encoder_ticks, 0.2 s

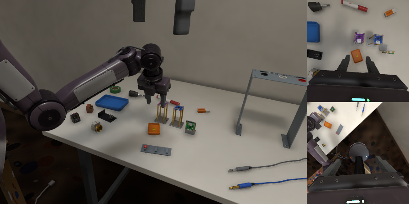R joints 146 15 -102 101 -84 53 173, 375 -13 1281, 0 0 -100, 0 -100 0, 110. L joints 20 5 7 91 -40 -98 66, 577 288 931, 25 17 -95, 57 -82 0, 50. Torso joints 796. Camera 194 -296 1323, 47 74 -49, 85 -52 4
3707,2215,885,3195,1094,2654,4016,110,2279,2110,2130,3086,1591,932,2797,50,796

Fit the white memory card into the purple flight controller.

3706,2214,883,3192,1094,2653,4014,110,2245,2130,2093,3150,1596,940,2831,50,796
